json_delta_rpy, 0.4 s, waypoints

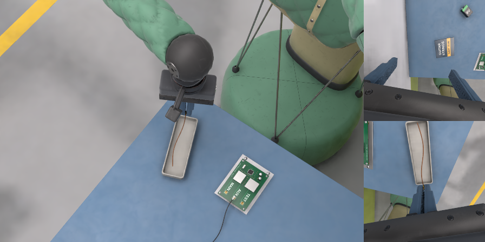R 638 50 83, 1 0 -100, 64 -77 0, 3. L 667 605 270, 0 0 -100, 0 -100 0, 110. Camera 1045 433 1193, -31 -30 -90, -72 69 2

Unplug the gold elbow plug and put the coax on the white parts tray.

{"right": {"position": {"x": 0.0, "y": 0.5, "z": -40.0}, "grip": 0.00}, "left": {"position": {"x": -0.4, "y": 0.5, "z": 0.0}, "rotation": {"roll": 0.0, "pitch": -0.1, "yaw": 0.0}}}
